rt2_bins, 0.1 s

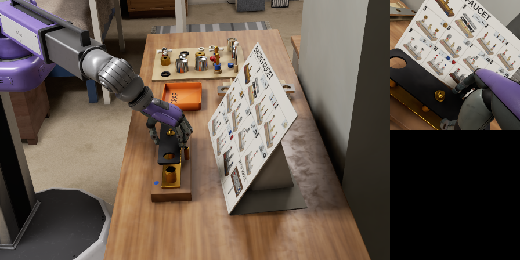R 622 -399 114, -1 5 -100, 99 16 0, 50, tips 15 15 122, 21 80 123, 4 80 123, -12 79 119, -28 76 107. Camera 832 -1480 824, -11 84 -53, 99 11 -4

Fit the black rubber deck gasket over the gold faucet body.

0 128 128 125 128 128 128 159 128 128 128 128 128 128 128 128 128 128 128 128 128 128 128
